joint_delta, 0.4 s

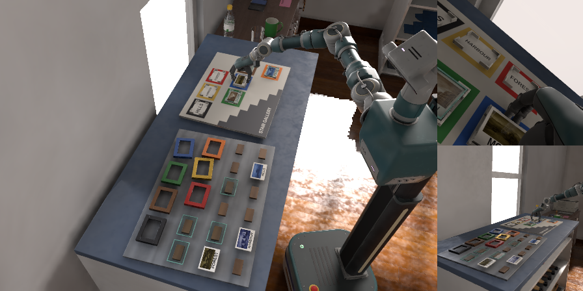R joints 53 95 -83 66 114 -28 -14, 391 -711 29, -1 -1 -100, 91 -41 0, 49, tips 16 13 124, 24 77 125, 6 77 125, -10 42 56, -22 41 51. Torso joints 714. Base. Camera 672 680 1144, -8 -65 -75, -99 11 1

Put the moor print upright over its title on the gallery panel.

R501502500502501499499502t500499500i500501500m500501500r500500500l500500500 B500500500
